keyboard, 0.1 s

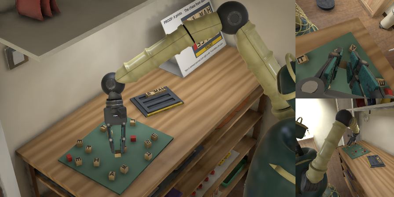R -106 1054 1113, 7 82 -57, -99 -2 -15, 21. Base. Camera 1150, 0 60 80, 100 0 0

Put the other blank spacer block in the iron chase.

> d18 r1 w25 q9 x8
